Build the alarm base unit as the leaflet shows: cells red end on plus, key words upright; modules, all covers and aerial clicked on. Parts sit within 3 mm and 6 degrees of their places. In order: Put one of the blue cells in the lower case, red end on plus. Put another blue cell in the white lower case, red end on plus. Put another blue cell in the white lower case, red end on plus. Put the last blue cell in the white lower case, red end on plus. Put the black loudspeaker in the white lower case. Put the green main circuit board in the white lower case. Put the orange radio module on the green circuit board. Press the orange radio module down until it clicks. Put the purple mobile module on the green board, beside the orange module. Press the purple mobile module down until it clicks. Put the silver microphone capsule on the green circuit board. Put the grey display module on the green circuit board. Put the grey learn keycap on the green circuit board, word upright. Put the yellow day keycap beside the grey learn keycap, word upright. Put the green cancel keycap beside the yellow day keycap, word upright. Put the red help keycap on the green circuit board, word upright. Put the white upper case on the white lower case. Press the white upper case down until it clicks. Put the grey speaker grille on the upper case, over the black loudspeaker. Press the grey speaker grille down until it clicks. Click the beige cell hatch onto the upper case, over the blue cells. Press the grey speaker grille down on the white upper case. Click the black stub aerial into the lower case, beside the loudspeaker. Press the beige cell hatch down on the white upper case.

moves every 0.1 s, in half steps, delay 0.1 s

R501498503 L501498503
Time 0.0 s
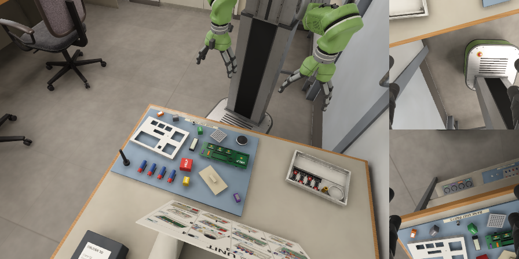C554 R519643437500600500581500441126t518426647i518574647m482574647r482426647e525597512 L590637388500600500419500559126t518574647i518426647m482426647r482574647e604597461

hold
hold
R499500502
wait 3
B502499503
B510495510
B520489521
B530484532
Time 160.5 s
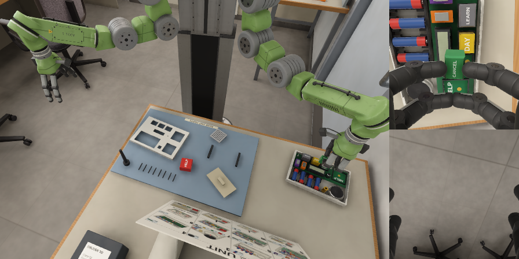C554 R363658426500600500491500400126t518426647i518574647m482574647r482426647e428620459 L616675344499600500552500586014t518515631i518485631m482493630r482505630e578628409

Re498500499 L515532505499498497500i500510494e504518500
L503526503
L499516502
L497508501
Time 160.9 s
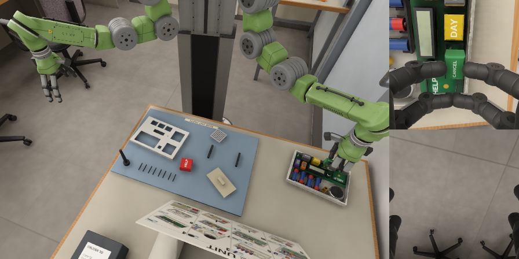C554 R363658426500600500491500400126t518426647i518574647m482574647r482426647e428620459 L621681345500600500549500587014t518515631i518485631m482493630r482505630e580631409

hold
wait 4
L499498502
hold
hold
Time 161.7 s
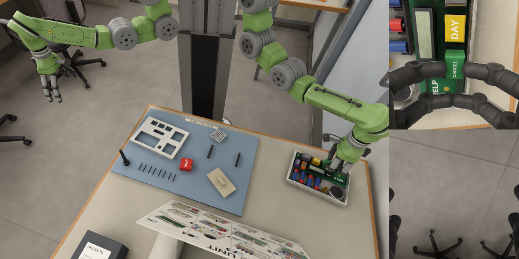C554 R363658426500600500491500400126t518426647i518574647m482574647r482426647e428620459 L621683345500600500549500587014t518515631i518485631m482493630r482505630e580632409

L499502502499498502500
L499506502501498503500
L499510502
L499512502
L499512502
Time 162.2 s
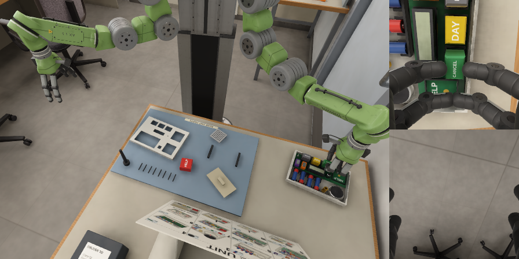C554 R363658426500600500491500400126t518426647i518574647m482574647r482426647e428620459 L621684345499600501548500588014t518515631i518485631m482493630r482505630e580632409

L499508502499500502500t500495498i500508496m500506497r500494497
L499504502t500498499i500503499m500502499r500498499
Lt500501500i500499500m500499500r500501500
Lt500502500i500498500
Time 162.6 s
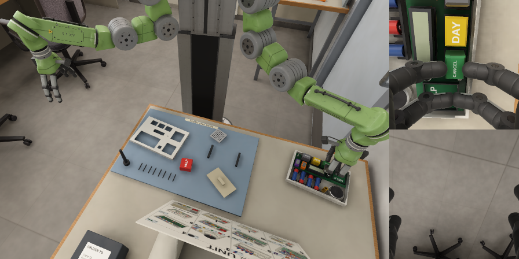C554 R363658426500600500491500400126t518426647i518574647m482574647r482426647e428620459 L620686345498600500548501588014t518515631i518485631m482493630r482505630e580633409

Lt500503500i500497500m500498500r500502500
Lt500503500i500497500m500498500r500502500
Lt500505500i500494500m500490500r500511500
Lt500502499i500497499r500511500
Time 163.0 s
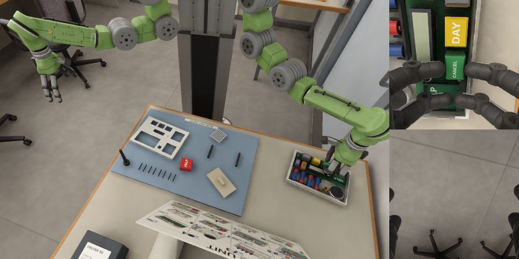C554 R363658426500600500491500400126t518426647i518574647m482574647r482426647e428620459 L620686345498600500548501588019t518518631i518483631m482491630r482507630e580633409

Lt500500499i500500499r500509500
hold
L499494502
L499486502
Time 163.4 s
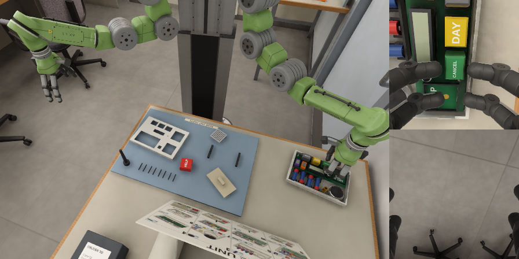C554 R363658426500600500491500400126t518426647i518574647m482574647r482426647e428620459 L620686345498600500548501588023t518520630i518481630m482482630r482518631e580633409

L484480502500504500500
L465474505500510500500i500499500m500499500r500501500
L437476505500518500500t500506500i500494500m500493500r500507500
L410482507500524500500t500512500i500488500m500488500r500512500
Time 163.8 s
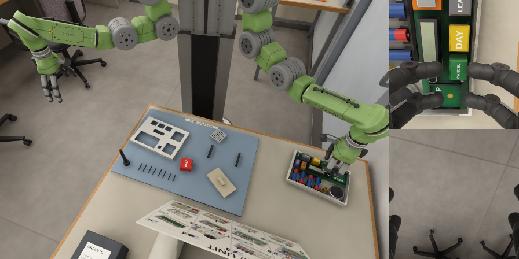C554 R363658426500600500491500400126t518426647i518574647m482574647r482426647e428620459 L617683345498600500551501586022t518519630i518481630m482482630r482519631e578632410

L390488507500528500500m500489500r500511500
L381494507502532501500
Re498498499 L377498508502534501500e448516523
L375498507502536501500
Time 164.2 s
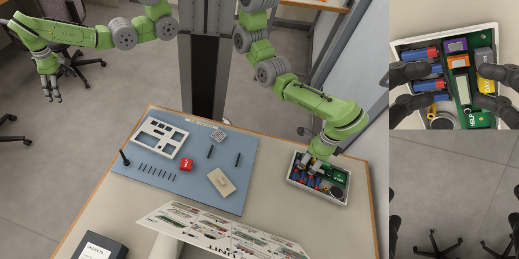C554 R363658426500600500491500400126t518426647i518574647m482574647r482426647e428620459 L595680346499600500568500574045t518531630i518470630m482470630r482530631e567634416

L377498508502536501500
L377498508501534503500
L375498507501534503500
L375498507501534503500
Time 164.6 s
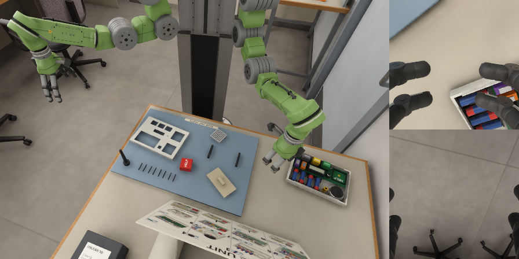C554 R363658426500600500491500400126t518426647i518574647m482574647r482426647e428620459 L568679348500600500584500554046t518531630i518469630m482469630r482531631e557636421

L377498508499534502500
L377498508499534502500e464502497
L375498507501534503500e463502490
L376498505501534503500
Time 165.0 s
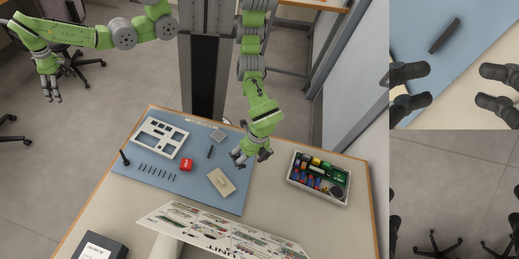C554 R363658426500600500491500400126t518426647i518574647m482574647r482426647e428620459 L541679349500600500595500531046t518531630i518469630m482469630r482531631e549636423

L377498508499536502500
L379498508499536502500
L379498506499534502500
L381498507499532502500
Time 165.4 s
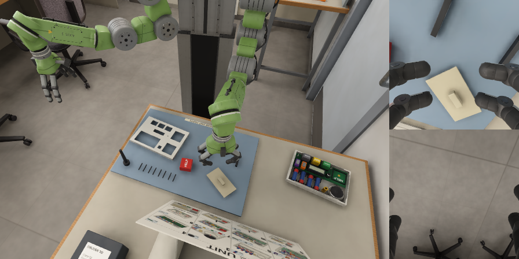C554 R363658426500600500491500400126t518426647i518574647m482574647r482426647e428621459 L514679350501600500600499505046t518531630i518469630m482469630r482531631e540635420

L399502506499528502500
L421506505501522503500
L450508504501514503500
L475506502499508502500
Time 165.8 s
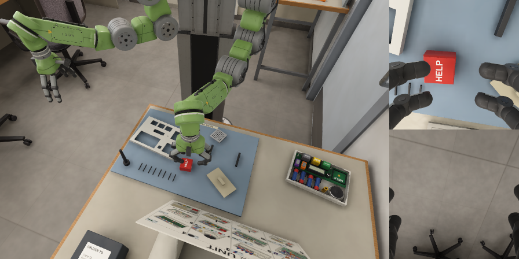C554 R363658426500600500491500400126t518426647i518574647m482574647r482426647e428621459 L491679351501600501599499484046t518531630i518469630m482469630r482531631e530633416

L493504501
hold
hold
hold
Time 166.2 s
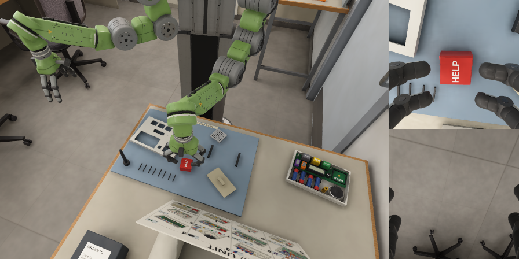C554 R363658426500600500491500400126t518426647i518574647m482574647r482426647e428621459 L488680351500600501598500480046t518531630i518469630m482469630r482531631e528633415

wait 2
L504500502
hold
L504498502
L504498502
hold
Le500490500
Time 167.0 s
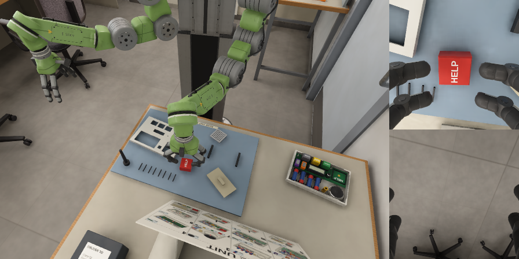C554 R363658426500600500491500400126t518426647i518574647m482574647r482426647e428621459 L488681351500600500598500480046t518531630i518469630m482469630r482531631e528633415

L502504501
L503510499
L504520500
L503526499i500501500m500501500r500499500
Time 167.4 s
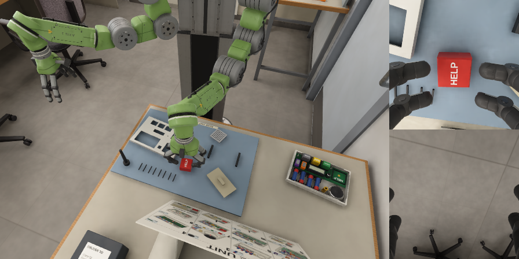C554 R363658426500600500491500400126t518426647i518574647m482574647r482426647e428620459 L488682351500600501598500480046t518531630i518469630m482469630r482531631e529633415

L502526501t500500501
L502518501t500498501i500505499m500505499r500495499
L504510502t500498500i500501500m500501500r500498500
Lt500499499i500502499m500502499r500498499
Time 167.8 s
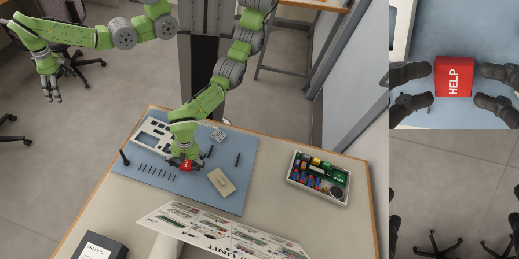C554 R363658426500600500491500400126t518426647i518574647m482574647r482426647e428620459 L488688351500600501598500480043t518530631i518472630m482472630r482528630e529635416

Lt500499500i500499501m500499501r500501501
Lt500498500i500501501m500500501r500499501
Lt500495500i500504500m500504500r500495500
Lt500495500i500505500m500505500
Lt500496500i500504500m500505500
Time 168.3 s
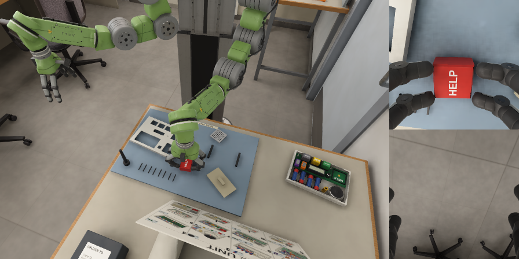C554 R363658426500600500491500400126t518426647i518574647m482574647r482426647e428620459 L489688351500600500598500480039t518527631i518473631m482472631r482527631e529635416

Lt500500499i500502499m500502499
L501500503t500498498i500505498m500505498r500495498
Lt500497498i500507497m500507497r500493497
Lt500496498i500508497m500508497r500492497
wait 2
L509492500r500491497
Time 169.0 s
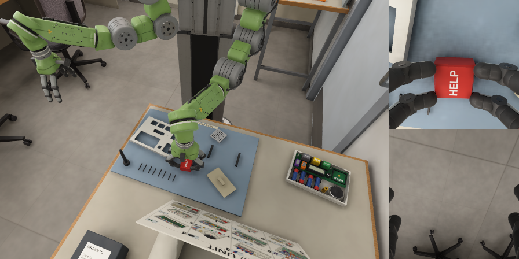C554 R363658426500600500491500400126t518426647i518574647m482574647r482426647e428620459 L488688351500600500598500480035t518526630i518475631m482474631r482525631e529635416

L520484500500496500500
L543472497499488502500
L565462496500482500500
L590452493500478500500
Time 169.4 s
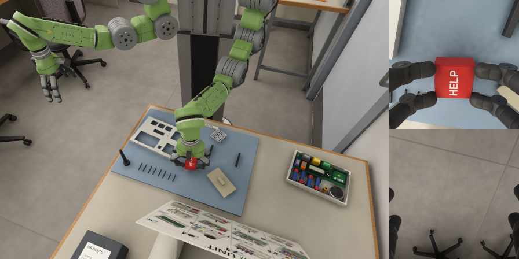C554 R363658426500600500491500400126t518426647i518574647m482574647r482426647e428620459 L495684350500600500599500486035t518526630i518475631m482474631r482525631e531635417

L607446490500472500500
L614446488500470500500
L616448489501470498500
L618448490501470498500
